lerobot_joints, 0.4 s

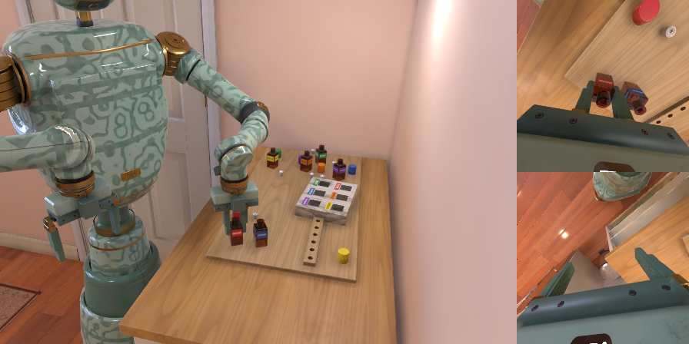R joints 84 57 -93 129 -133 102 -139, 345 -224 1028, 0 0 -100, 0 100 0, 110. L joints 56 26 -70 95 96 -116 69, 436 109 928, 0 0 -100, 52 85 0, 31. Torso joints 422. Base. Camera 1047 -494 1526, -59 67 -45, 75 66 0
{"right_j1.pos": 84.3, "right_j2.pos": 57.4, "right_j3.pos": -93.4, "right_j4.pos": 129.5, "right_j5.pos": -132.7, "right_j6.pos": 101.9, "right_j7.pos": -138.9, "right_grip.pos": 100, "left_j1.pos": 56.3, "left_j2.pos": 25.8, "left_j3.pos": -70.4, "left_j4.pos": 95.4, "left_j5.pos": 95.6, "left_j6.pos": -115.6, "left_j7.pos": 69.5, "left_grip.pos": 28, "t1.pos": 421.6, "forward.pos": 0.0, "left.pos": 0.0, "turn_left.pos": 0.0}

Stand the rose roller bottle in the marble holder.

{"right_j1.pos": 84.4, "right_j2.pos": 57.2, "right_j3.pos": -93.4, "right_j4.pos": 129.5, "right_j5.pos": -132.8, "right_j6.pos": 102.1, "right_j7.pos": -138.8, "right_grip.pos": 100, "left_j1.pos": 66.1, "left_j2.pos": 33.2, "left_j3.pos": -68.5, "left_j4.pos": 102.9, "left_j5.pos": 112.6, "left_j6.pos": -125.0, "left_j7.pos": 69.5, "left_grip.pos": 23, "t1.pos": 421.6, "forward.pos": -0.1, "left.pos": 0.1, "turn_left.pos": 0.0}
